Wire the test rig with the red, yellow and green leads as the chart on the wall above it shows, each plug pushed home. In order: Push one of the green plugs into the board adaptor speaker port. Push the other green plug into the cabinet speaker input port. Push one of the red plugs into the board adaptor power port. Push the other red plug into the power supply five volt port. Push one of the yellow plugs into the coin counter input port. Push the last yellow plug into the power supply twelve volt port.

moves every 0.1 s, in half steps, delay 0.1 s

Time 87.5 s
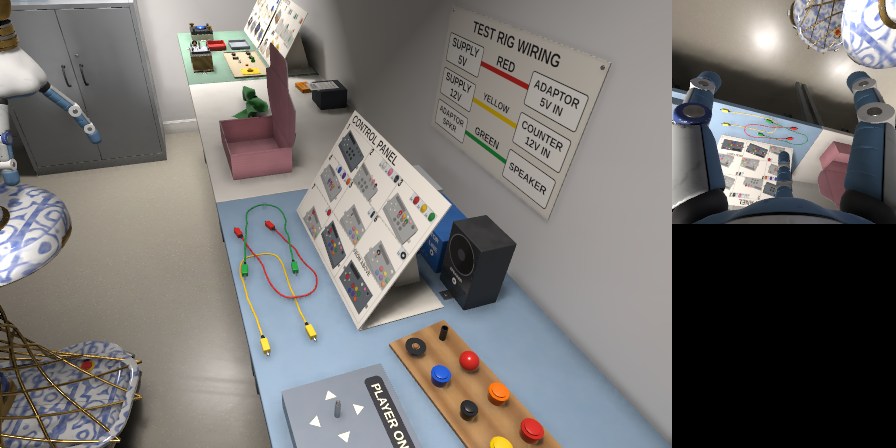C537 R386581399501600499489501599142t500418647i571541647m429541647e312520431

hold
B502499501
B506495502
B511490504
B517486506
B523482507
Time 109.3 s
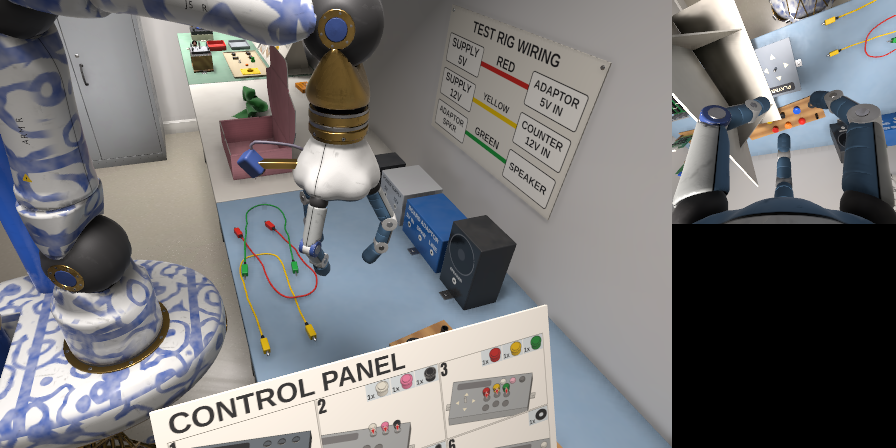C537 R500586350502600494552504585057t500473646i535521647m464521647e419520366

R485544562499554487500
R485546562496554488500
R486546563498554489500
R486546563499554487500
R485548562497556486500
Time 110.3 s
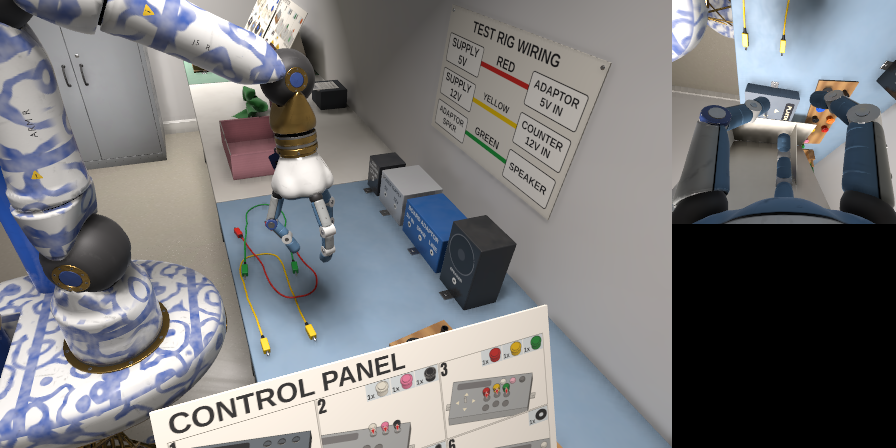C537 R492612385515597480599484499057t500473646i535521647m464521647e413520370

R485546562497554486500
R486546563497554486500
R487548561497554486500
R486550563497556486500
R486548563497556486500
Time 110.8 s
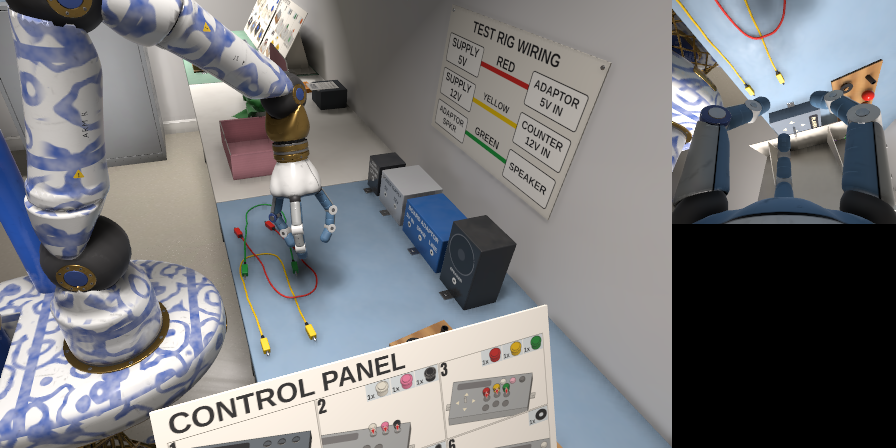C537 R488625402514594469582471451057t500473646i535521647m464521647e430522375

R487546561497554486500e576530542
R487548561497554486500
R487548561499552487500
R485550565499546487500
R485550565500534490500
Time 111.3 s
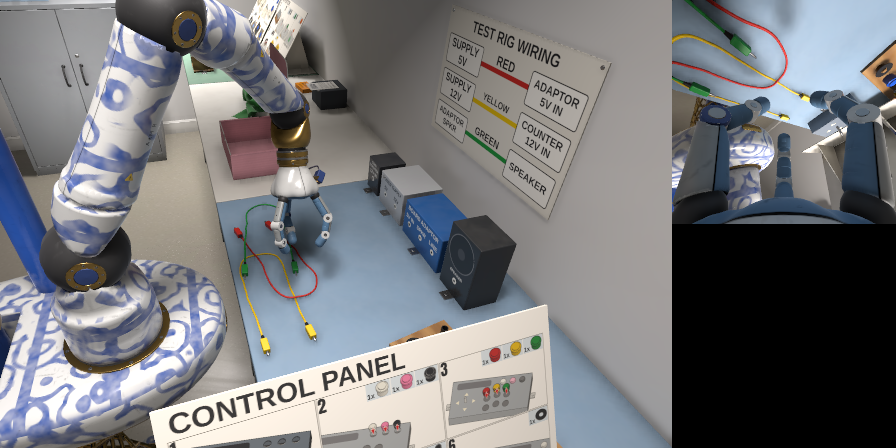C537 R484639419508592461543461419057t500473646i535521647m464521647e450531388

R488546557501518496500
R490538547501506498500
R495522525
R497506508
hold
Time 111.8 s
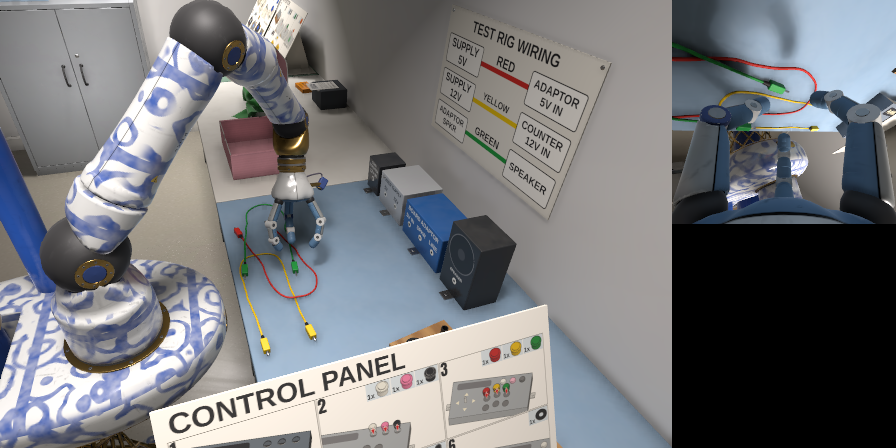C537 R481650433505591459527459413057t500473646i535521647m464521647e458540401

hold
hold
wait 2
Rt500520499i485491500m516491500
Rt500530489
Rt500534479i487492500
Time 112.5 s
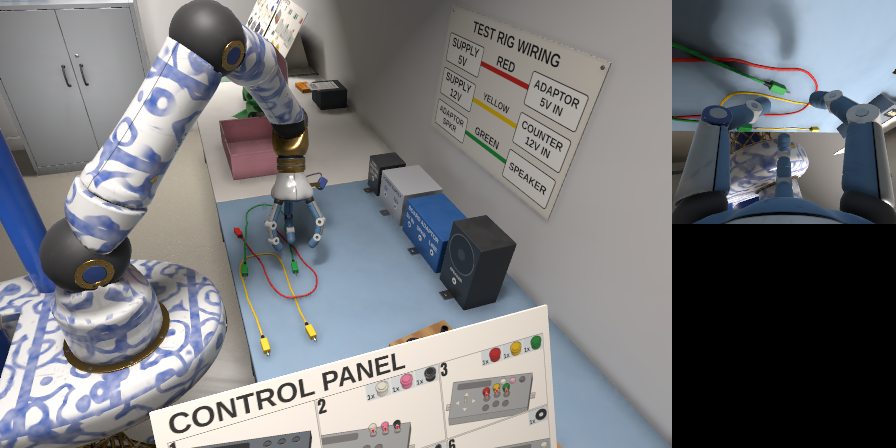C537 R481650433505591459527459413049t500478647i532519647m467519647e457540401

Rt500532474
Rt500521480
hold
Rt500503494
hold
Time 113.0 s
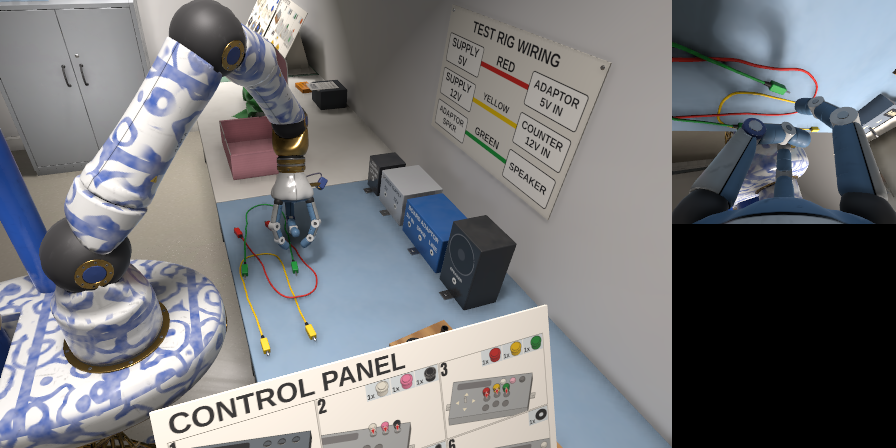C537 R481650433505591459527459413030t500523617i520512647m480512647e457540401

Rt500500496
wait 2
Rt500500499
R500502500
R500516500498504503500
R498532499498506506500t500500501
R498546499500506507500e530530513
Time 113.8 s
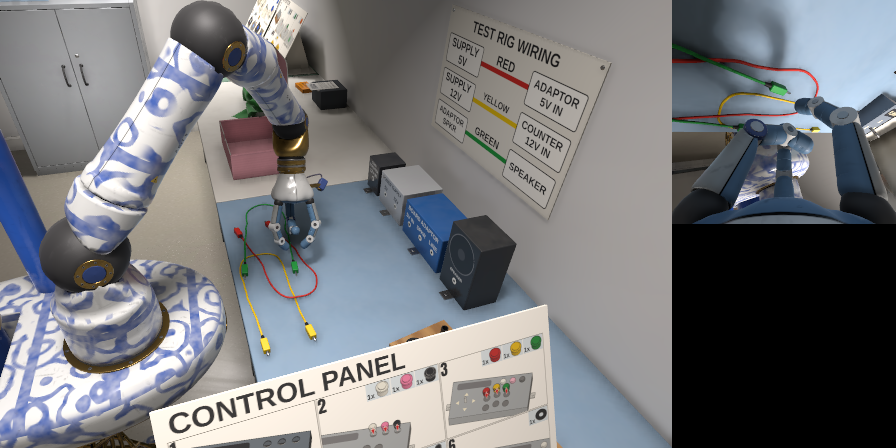C537 R481651433504591459527459413030t500524611i520511647m480512647e458541401

R498552499498506506500e532534514
R500546500t500500502
R499534502
R498516499t500500502
hold
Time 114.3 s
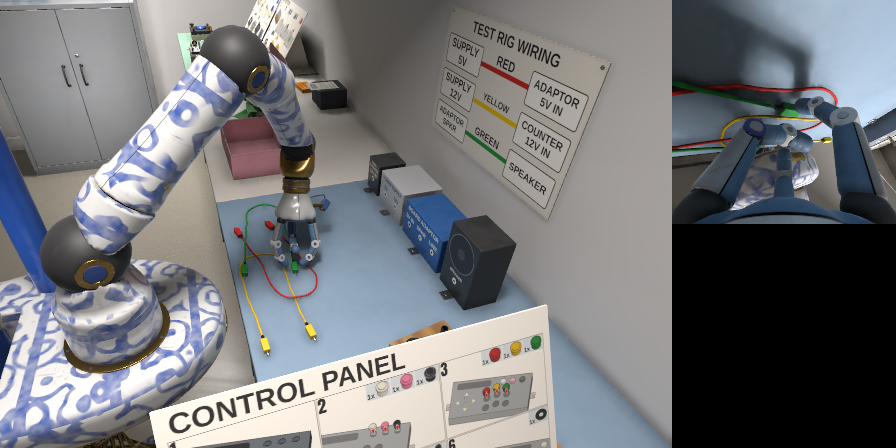C537 R481663433498590457525459412030t500524614i520511647m480512647e465549406

hold
hold
R500500500
hold
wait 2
R498502499
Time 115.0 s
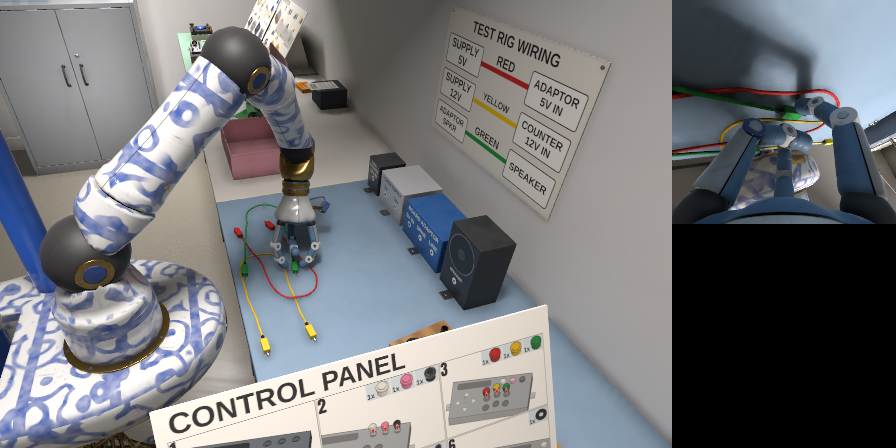C537 R481664433498591458525459412030t500524615i520511647m480512647e465549406

R497504501502500501500
R499504502
R500504500
R500500500i501499500
R498498499
Ri502498500
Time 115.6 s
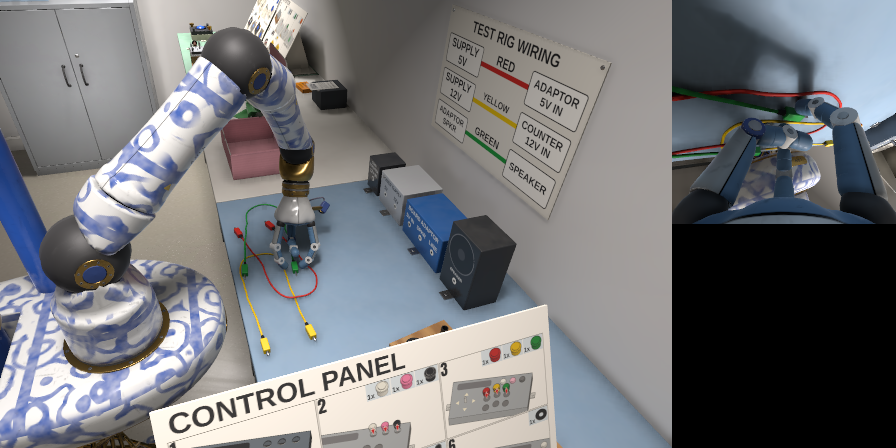C537 R480664433498591458525460412030t500524615i519512647m480512647e465549406

Ri502498500
Ri502499500
hold
Ri500501500
R500496500
Ri499502501
hold
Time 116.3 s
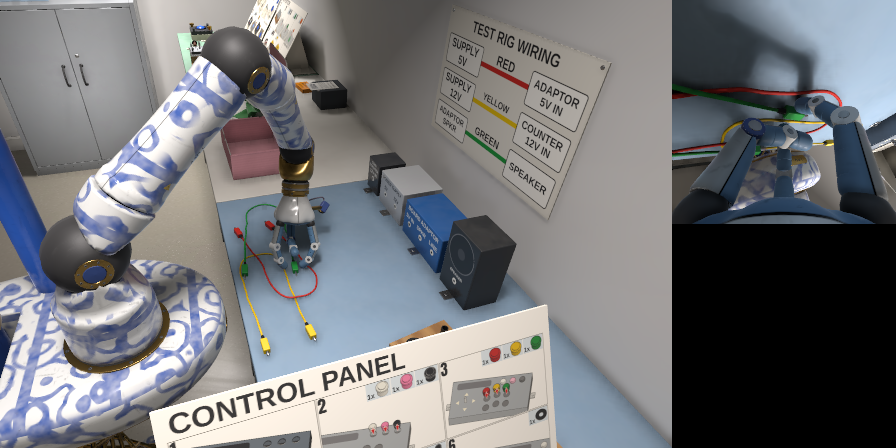C537 R480664433498591458525460412031t500524615i520511646m480512647e465549406

Ri499500500
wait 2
R503498502
R504498505498500499500
R502500504
hold
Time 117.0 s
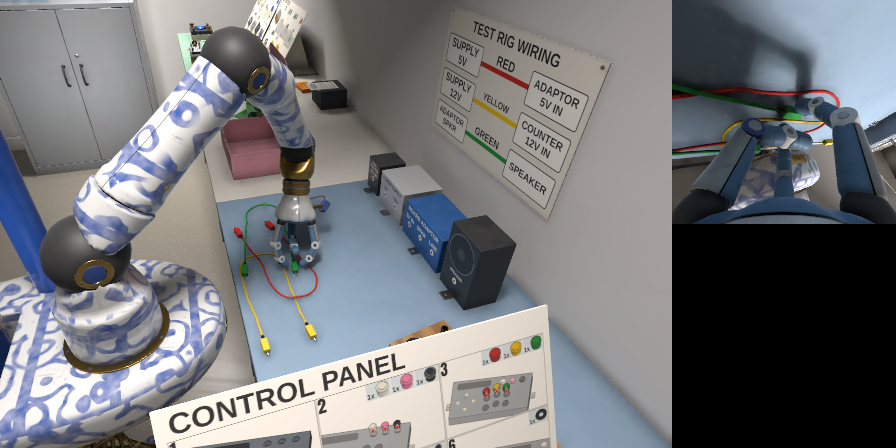C537 R481664434498591458525460412031t500524615i519512647m480512647e465549406

hold
Ri492495500m508495500
Ri480488490m521488490
Ri478487487m522487487
Ri479488485m521488485
Ri478492484m523492484
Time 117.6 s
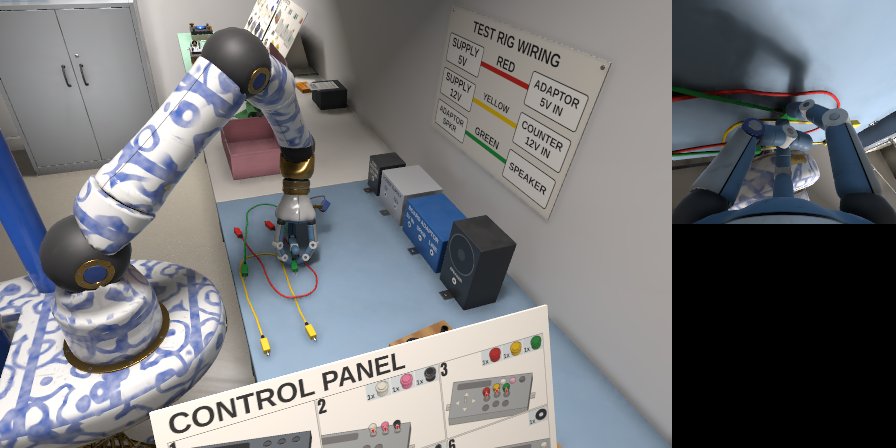C537 R481664434498591458525459412016t500524615i511503644m488503644e465549406

Ri476495484m525496484
Rm525499484
hold
hold
Rt500500499
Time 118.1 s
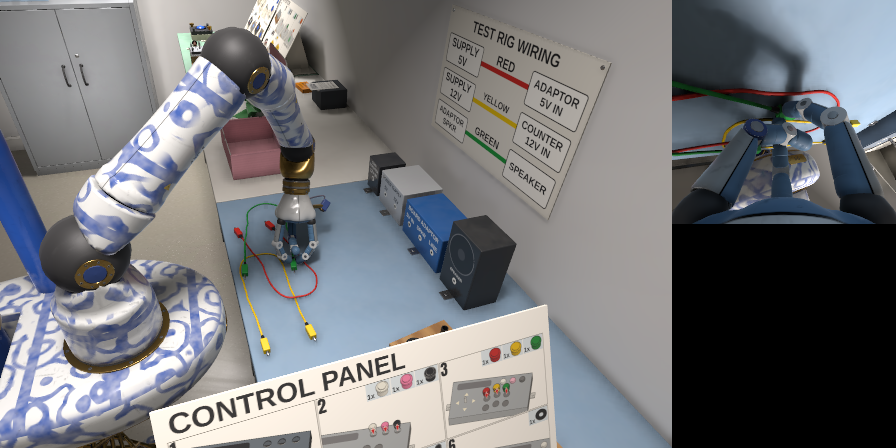C537 R481663434498591458525459412015t500524615i511500642m489499642e465549406

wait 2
R500480500
R500458500
R503434499500498500500
R507422497500494500500
R518424495501480498500
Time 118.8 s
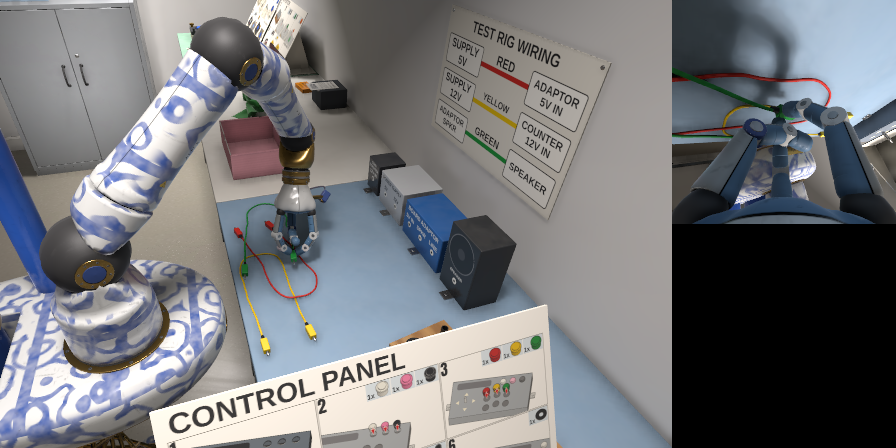C537 R481655434499591458526459412015t500524614i511500642m489499642e462545403

R529436493501468496500
R538448490502458494500e478470468
R545454487503450492500e477470463
R546458485503448492500
R546460485503448492500
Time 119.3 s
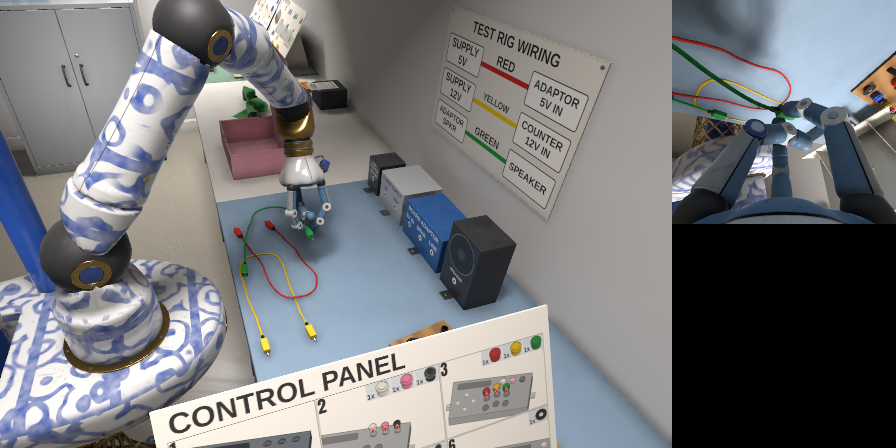C537 R490638432516591462551459424015t500524614i511500642m489499642e454535394

R552466487503448492500
R558472489503448492500
R566484492502448494500
R575496493503446495500
R582510493502448497500
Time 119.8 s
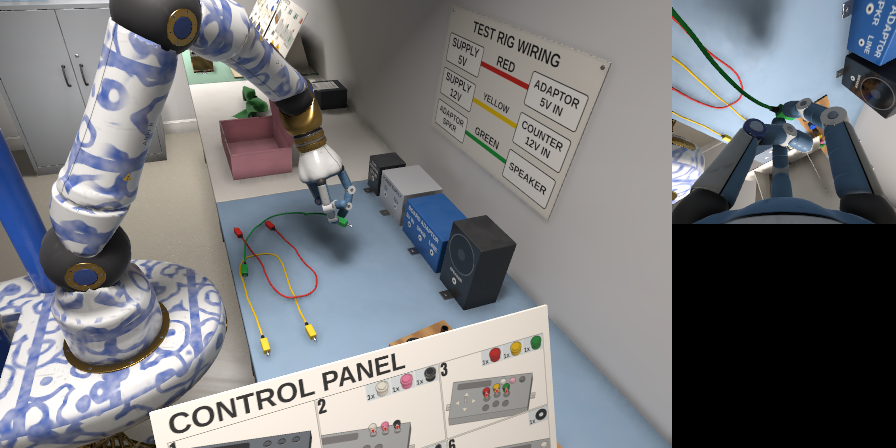C537 R506630429538590478579456457015t500524614i511500642m489499642e448529385

R591518494501448496500
R595522495502448497500e548520472
R595524495502446497500e557526466
R591524494502448497500e558532464
R588522495501452498500
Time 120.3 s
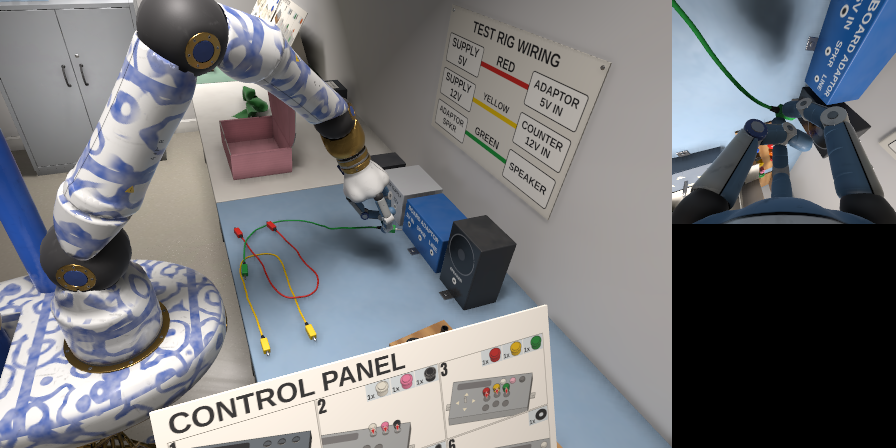C537 R531634428545589500589455500015t500524614i511500642m489499642e458533378

R573518496501462498500
R554514498502470497500
R527506499502484497500
R508502498
hold
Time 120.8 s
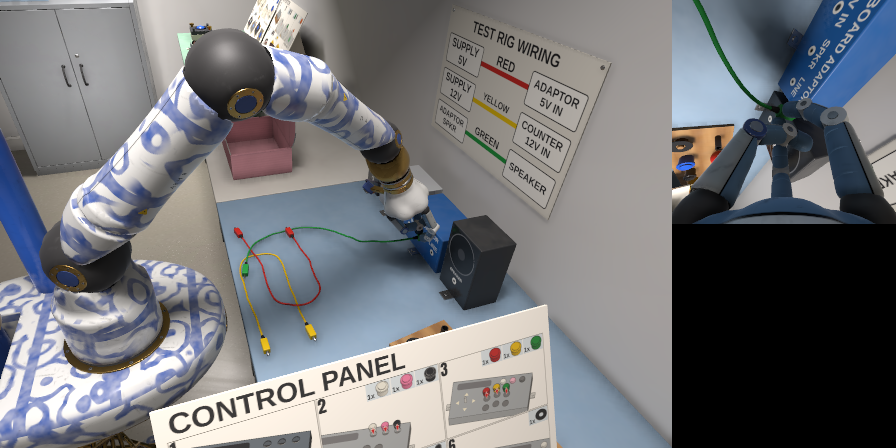C537 R548638428545588514584453528015t500524614i511501642m489499642e471541370

R500500500500500500500
hold
hold
hold
hold
R496512509
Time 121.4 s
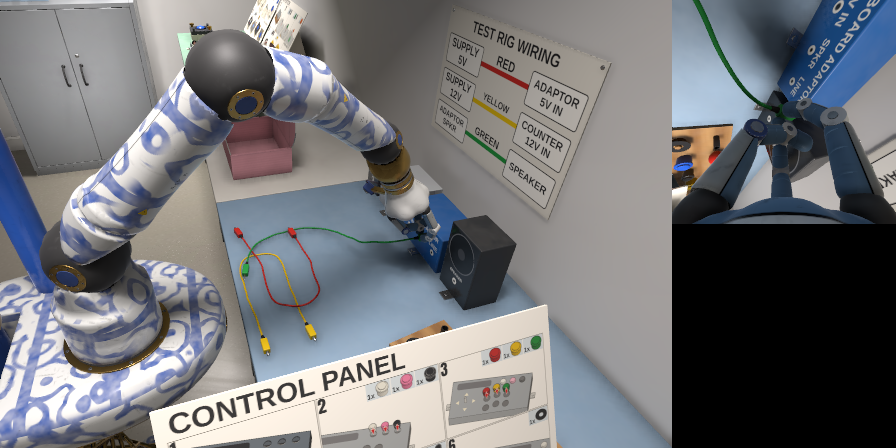C537 R548638428545588515584453528015t500524614i511501642m489499642e471542370

R493524522
R490536532
R490542537
R491538535
R492528526
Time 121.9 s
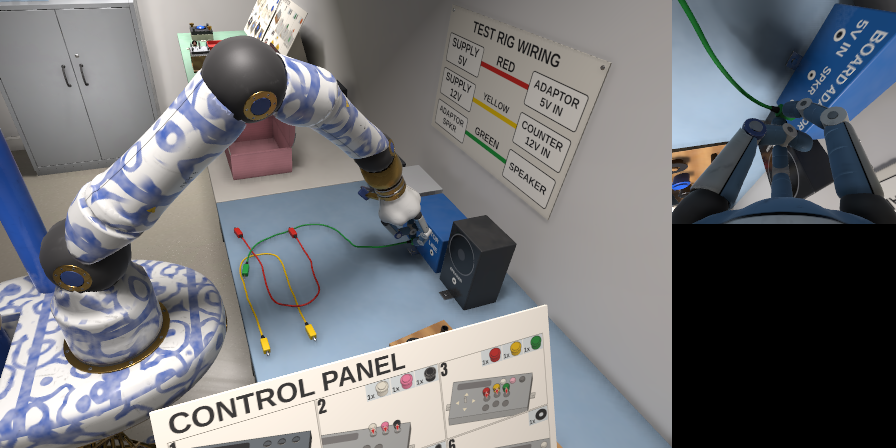C537 R546647435545588515584453528015t500524614i511501642m489499642e473545376

R494516513
R498504503
hold
hold
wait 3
R496508517498496499500
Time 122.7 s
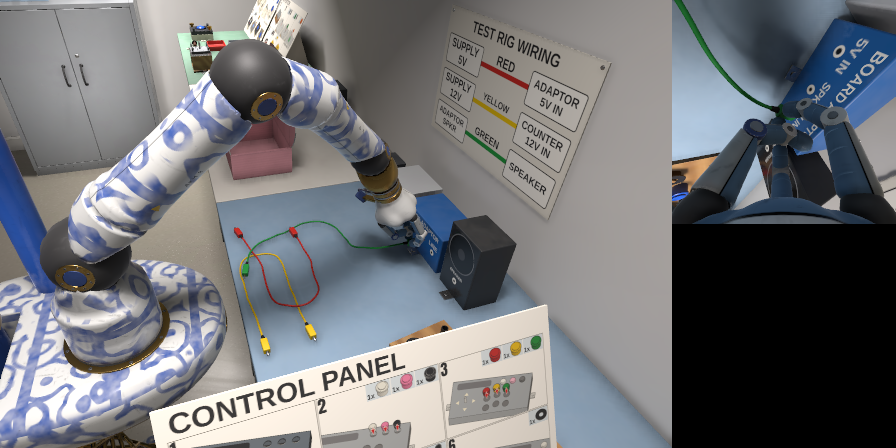C537 R545650438545588515584453528015t500524614i511501642m489499642e474546380

R492518533496492499500e512518518
R491522538496490499500
R493520532497492498500
R495510518498494499500
hold
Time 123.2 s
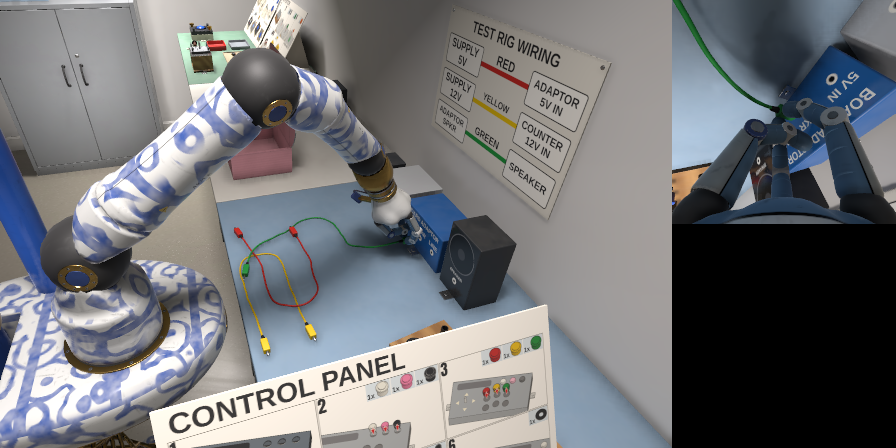C537 R543654445545588515581453534015t500524614i511501642m489499642e476550384

R500500500500500500500
R500500500
hold
hold
hold
hold
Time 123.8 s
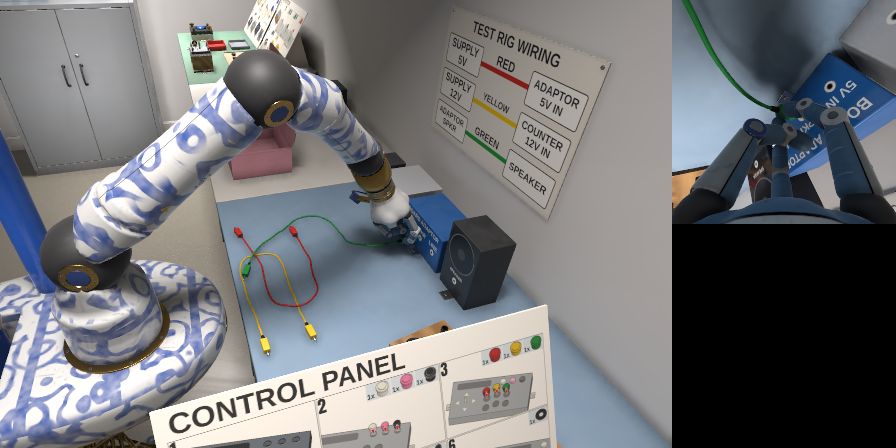C537 R543655446544588515581453535015t500524614i511501642m489499642e477550385

R503500499
R506500502
R508502503
R507502500
R506502499
R504502501
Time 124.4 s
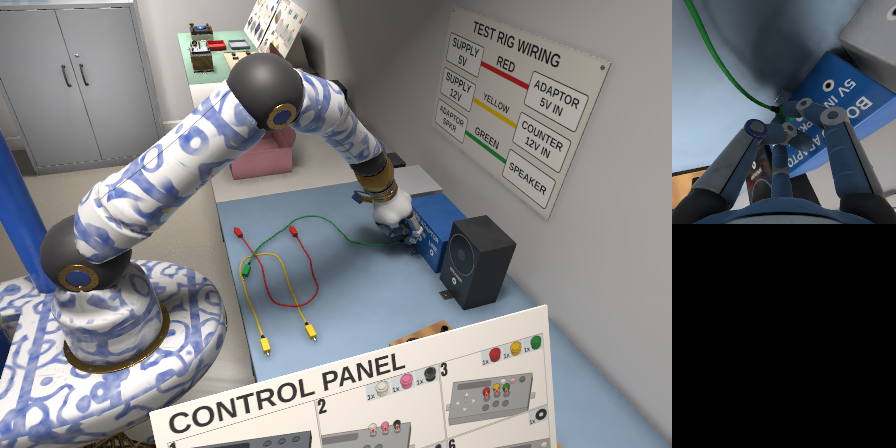C537 R545655446544588515581453535015t500524614i511501642m489499642e477551385

R504500501
hold
hold
hold
hold
hold
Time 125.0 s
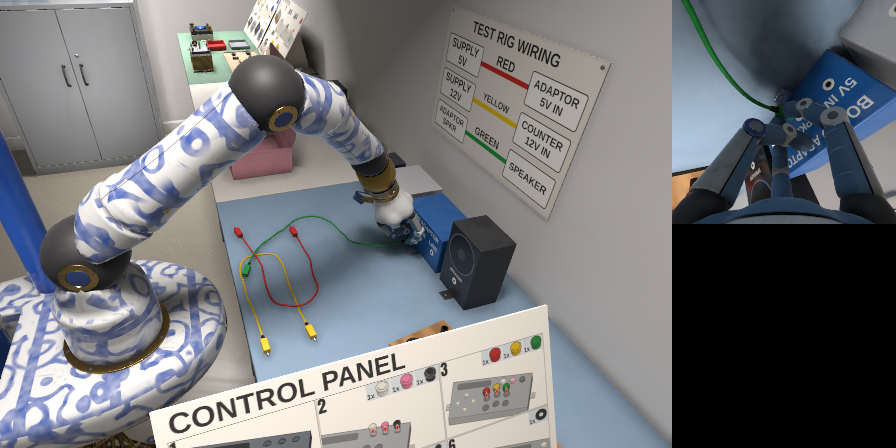C537 R545655446544588515581453535015t500524614i511500642m489499642e478552385

hold
R502500501
R505500503
R508498503
R509498501
R511500502
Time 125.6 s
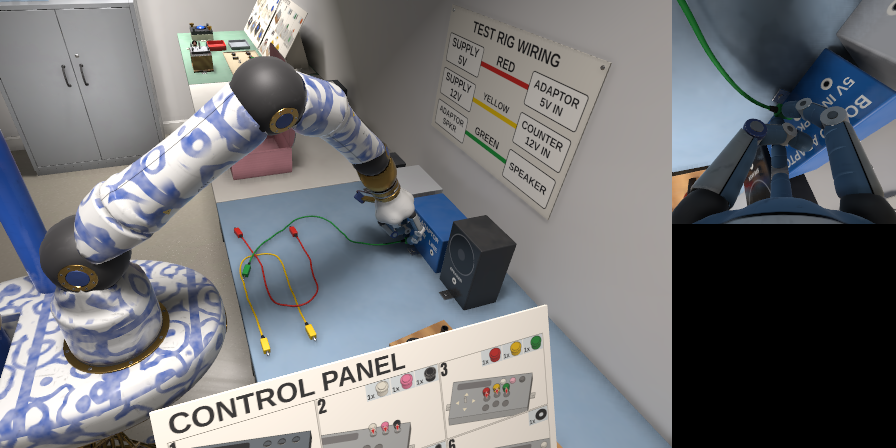C537 R546655446544588515581453535015t500524614i511500642m489497641e478552385

R511502502
hold
R506500502
hold
hold
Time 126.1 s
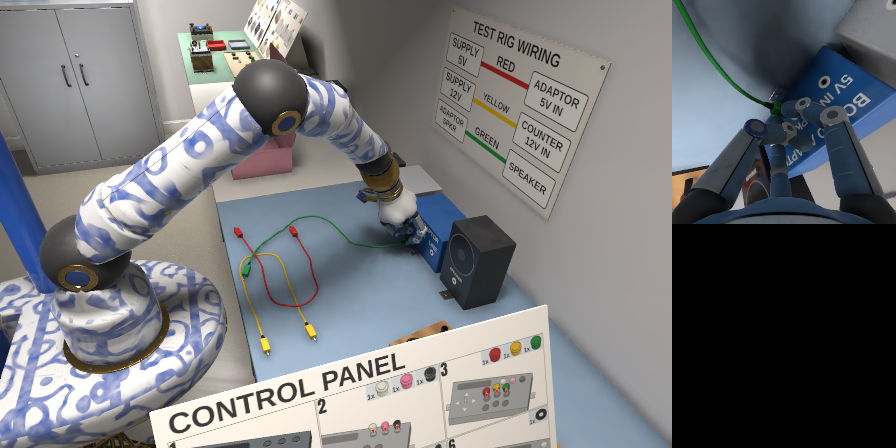C537 R547655447544588515581453535015t500524614i511499641m489496641e479553385

hold
hold
hold
hold
hold
Rt500500501i508506500m491506500
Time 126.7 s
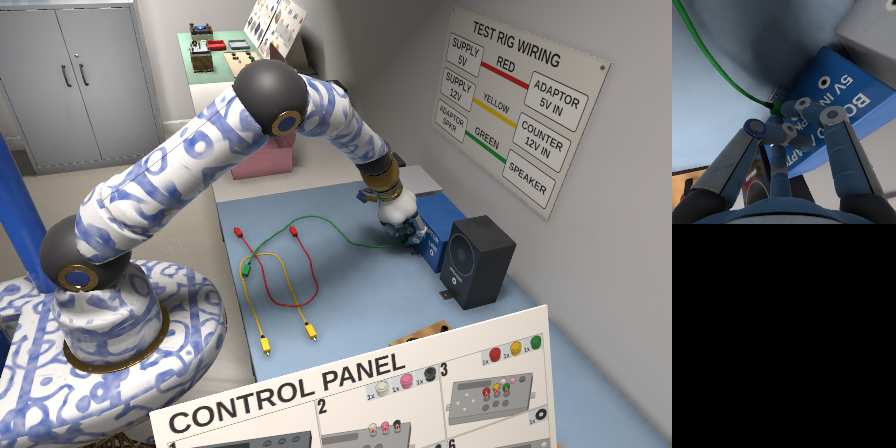C537 R547655447544588515581453535015t500524614i511499641m489496641e479553385

Ri511506498m489506498
Ri511506498m489506498
Ri511508502m489508503
R500500500t500500498i503506505m498507506
Ri497503505m503505505
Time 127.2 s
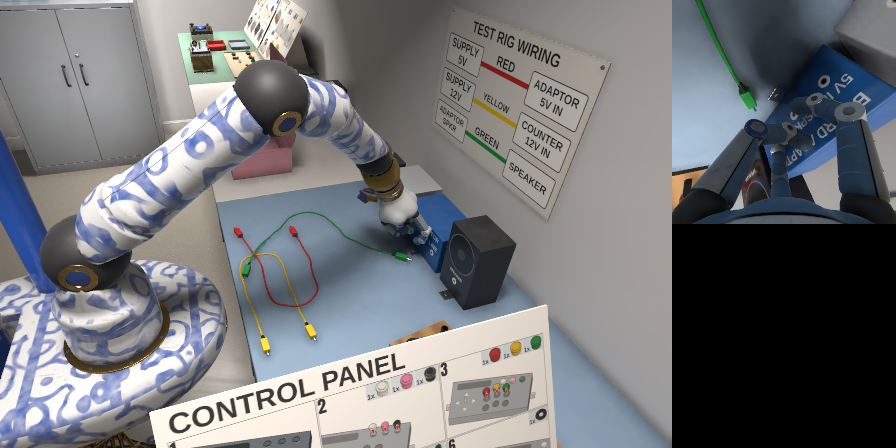C537 R548655447544588515581453535029t500524615i522506640m478503639e479553385

Ri495501504m505503504
Ri496501502m504502502
Rt500500501
Ri499500501m501501501
hold
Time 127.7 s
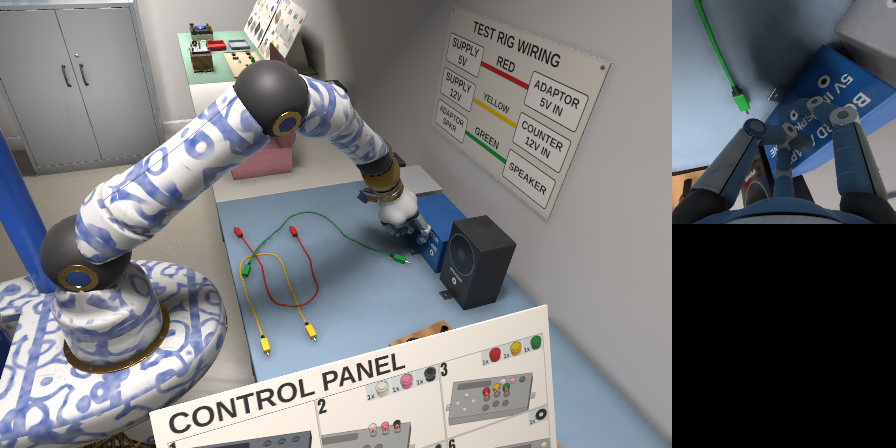C537 R548655447544588515581453535028t500524614i519510647m481511647e479554385

Rt500500501
R500500500500502500500
R497500498500508500500
R492502497500516500500
R491502496500524500500
R491502496501530503500
R488504497501532503500
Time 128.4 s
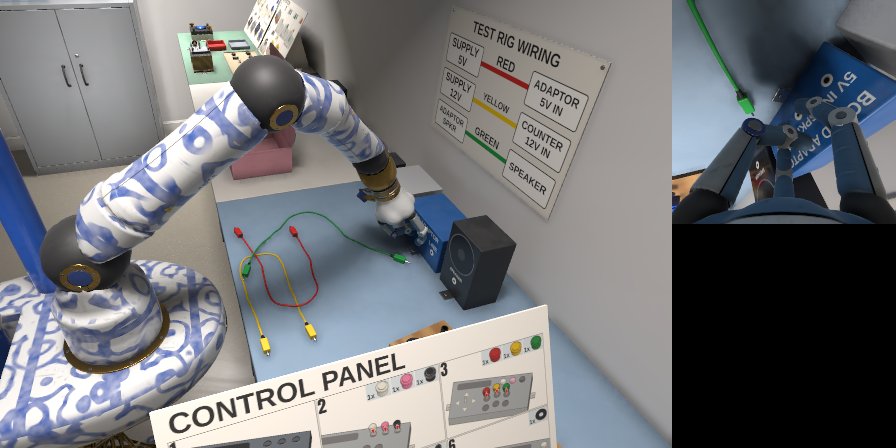C537 R546656446546588510585453525028t500524615i518510647m482511647e477553388

R487504494501534503500
R489504495502534501500
R489504495502534501500e498506518
R489504495501534503500
R489504495501534503500
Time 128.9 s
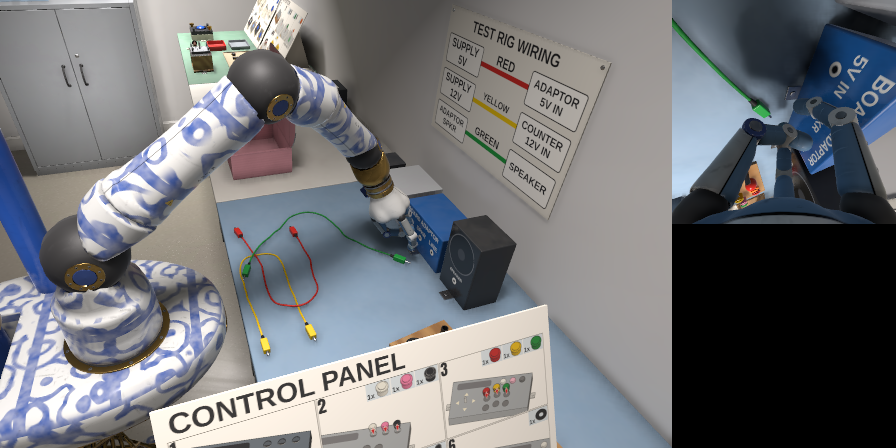C537 R543657444545589497589455496028t500524615i518510647m482511647e475553394

R487504494501532503500
R487504494501532503500
R489504495501534503500
R491504496502534501500
R489506495502530501500
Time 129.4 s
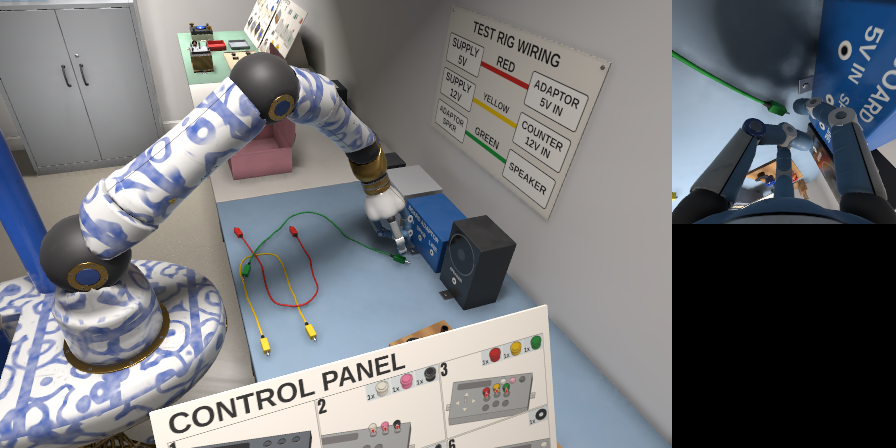C537 R540658442539591484585458467028t500524615i518510647m482511647e475556399

R490508493501526503500
R495520497499518502500
R498528499500508500500
R500520500
hold
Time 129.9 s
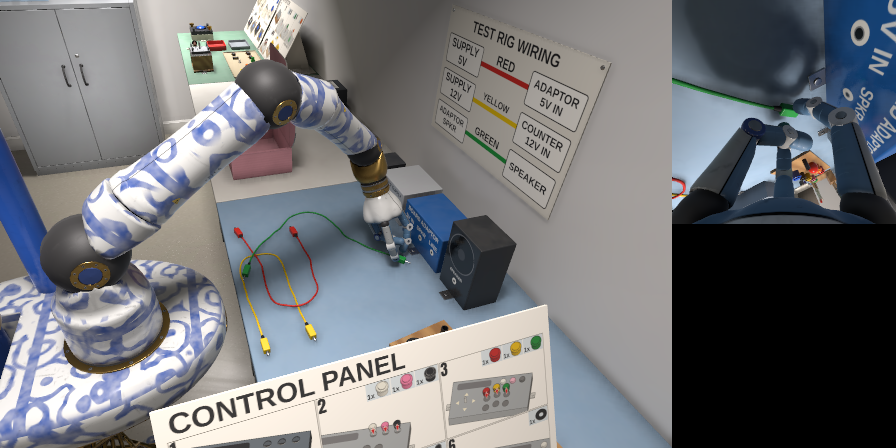C537 R538662441534591478577459451028t500524615i518510647m482511647e476559403

hold
hold
hold
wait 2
R498500499500496500500
R495502497500490500500
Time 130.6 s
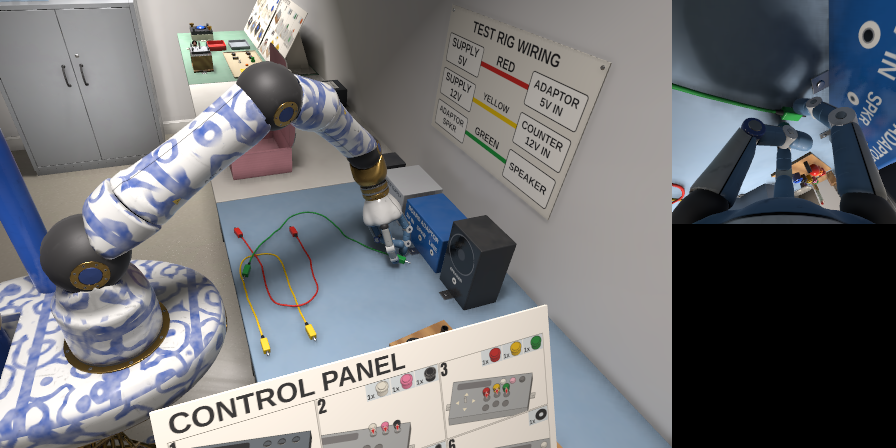C537 R538663441535591478577459451028t500524615i518510647m482511647e476559403

R497504498500490500500
R498506499
R500506500
R500506500
R500500500
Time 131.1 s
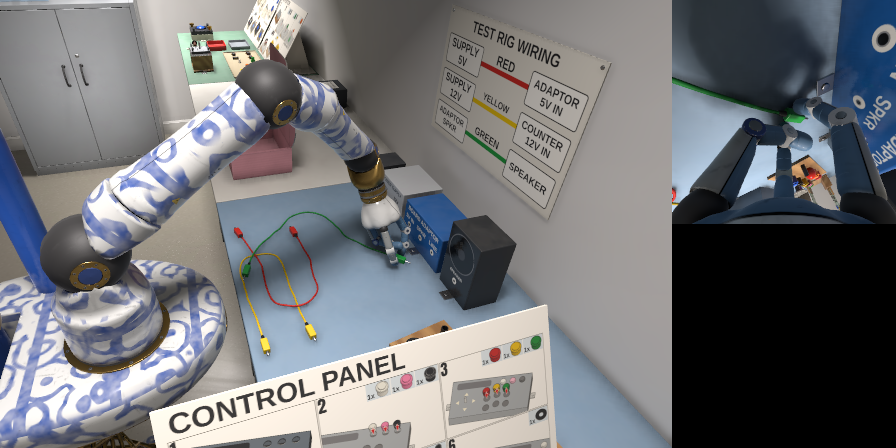C537 R538664441536591480579459455028t500524615i518510647m482511647e476559403

hold
hold
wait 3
R500496500i500501500
R500494500
hold
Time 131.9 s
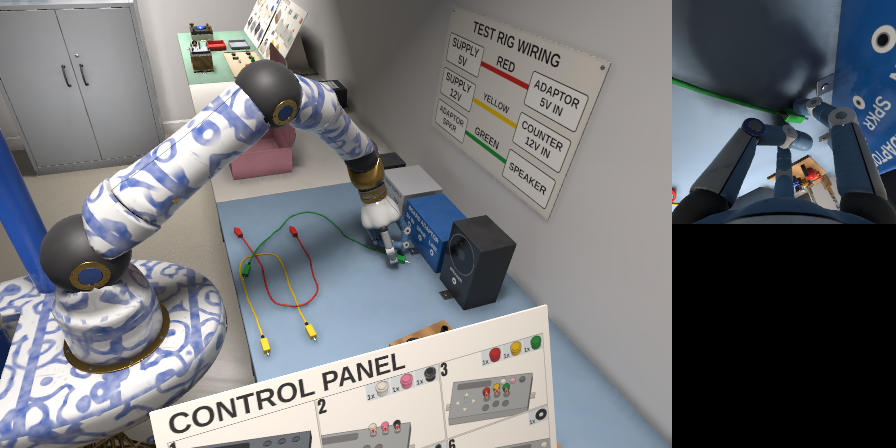C537 R537664441536591480579459455028t500524615i518510647m482511647e475559403

R501498498i500499500
Ri500499500
hold
Ri492495500m508495500
Ri479488488m521487488
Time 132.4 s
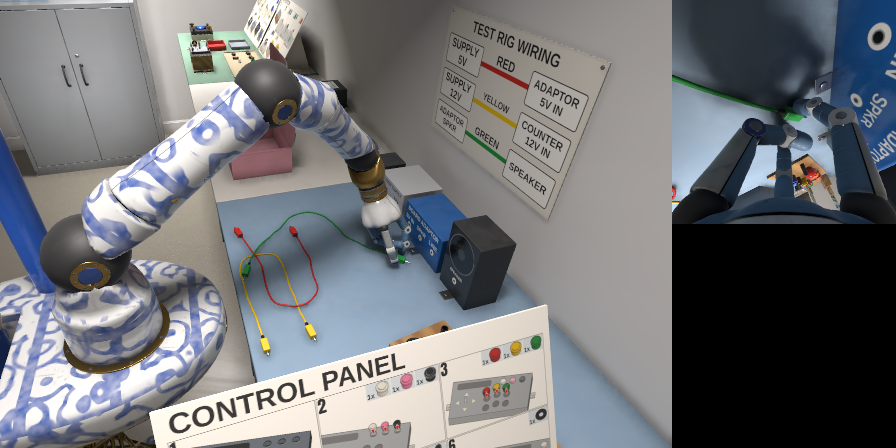C537 R538664441536591480579459455028t500524615i518510647m482511647e475558402

Ri478487486m522487486
Ri478489485m522489485
Ri476494484m524495484
Ri474499484m526499484
Rm526500484
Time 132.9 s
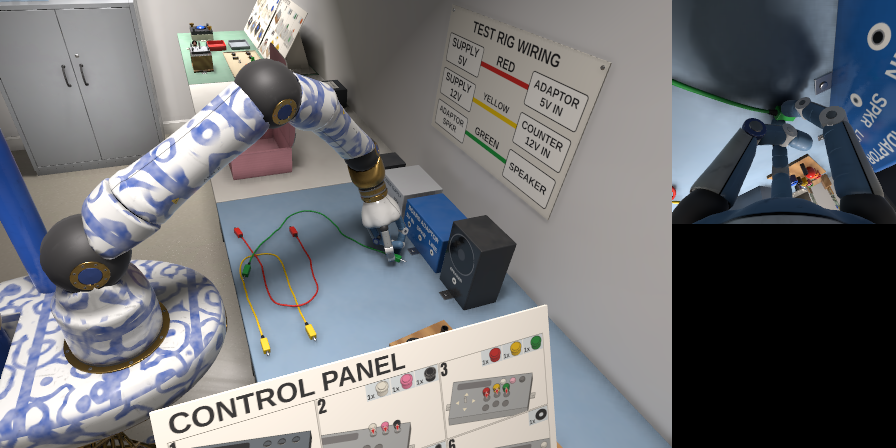C537 R538664441536591480579459455015t500524615i511499642m488499643e475558402

hold
Rt500500499
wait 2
R500478500500498500500
R500462500500494500500
R499468502500484500500
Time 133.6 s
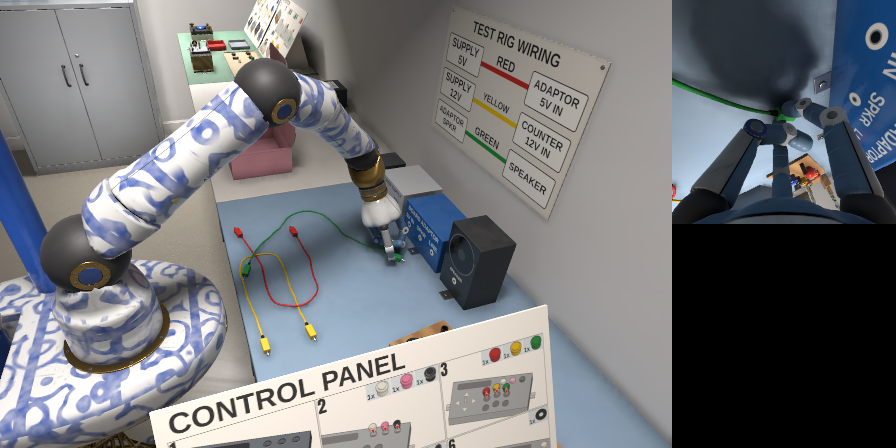C537 R538662441536591480580459456015t500524614i511500642m489500643e475557402

R502482504500474500500
R505490503499468497500
R503494502501466496500
R502496504502464497500
R504496505501464498500
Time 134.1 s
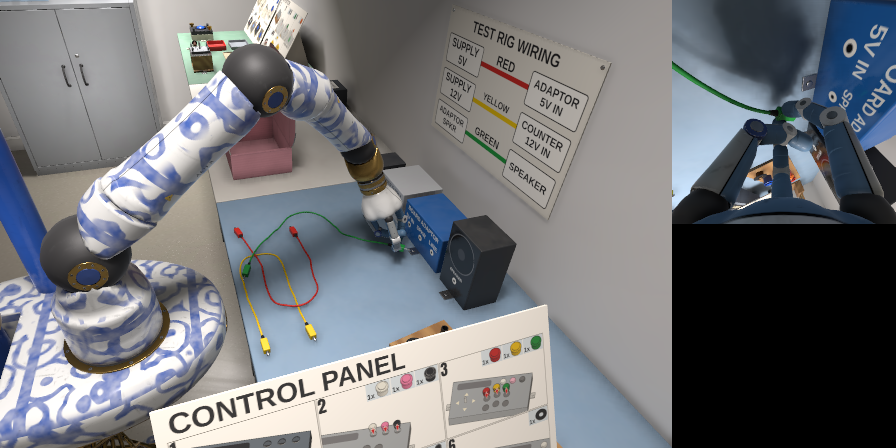C537 R538657442541590489587457476015t500524614i511500642m489500643e473552398

R504496505499466497500
R502496504499466497500
R505496503502464497500
R505496503502464497500e507494468
R505496503499464497500
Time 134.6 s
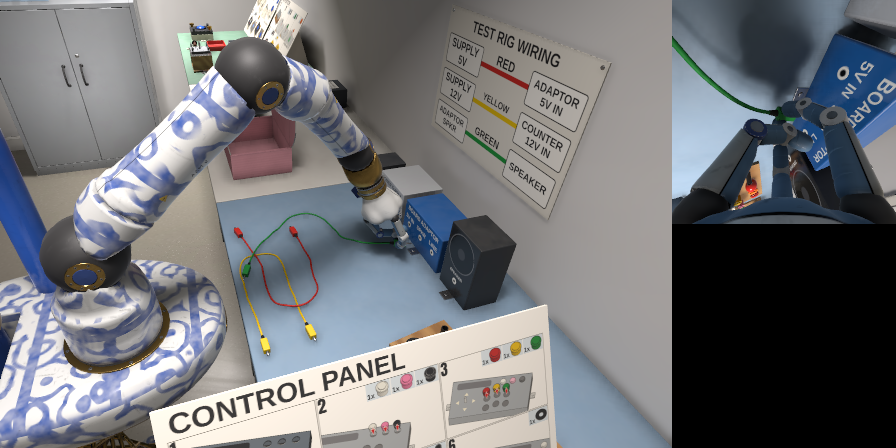C537 R539656444545589504589455507015t500524614i511500642m489500643e472549392

R508496503499468497500
R515498506501480498500
R522498507500490500500
R517500507
R506500502
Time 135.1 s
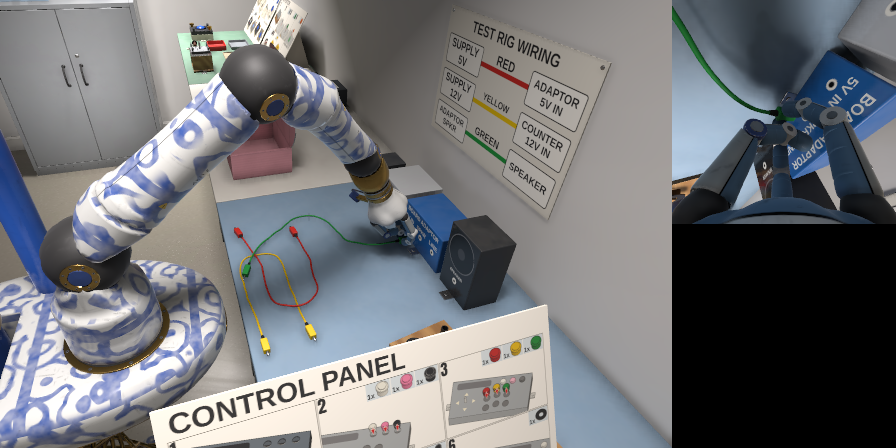C537 R543655446544588515584453528015t500524614i511500642m489500643e476550386

hold
hold
hold
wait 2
R503500499501500498500
R506502499
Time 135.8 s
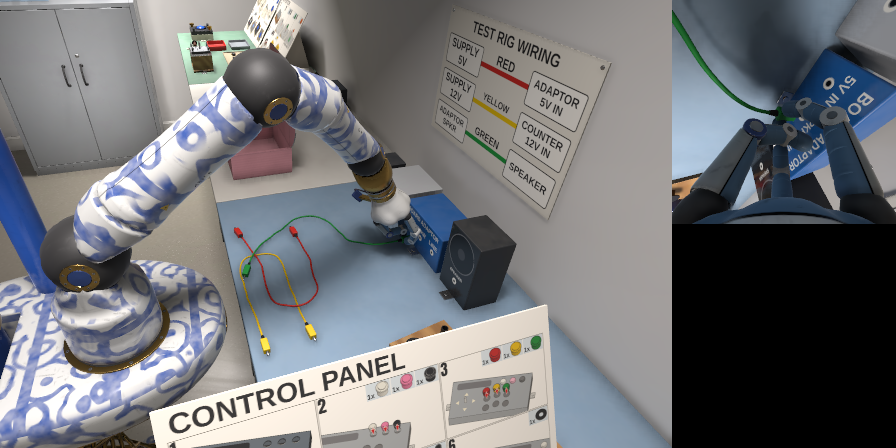C537 R544655446544588515584453528015t500524614i511500642m489500643e476550386

R506502499501502498500
R507502500
R507502500500500500500
hold
R503500499
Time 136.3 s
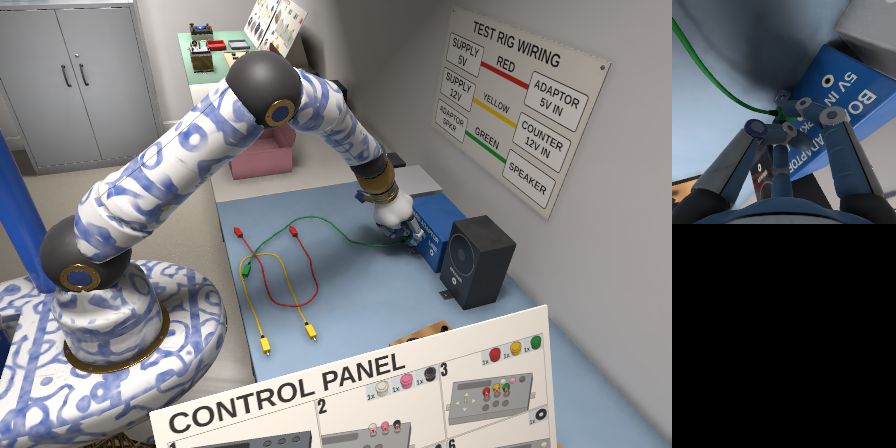C537 R546656446545588515584452527015t500524614i511500642m489500643e477551387

hold
hold
hold
R502500501
R506500502
R508500503
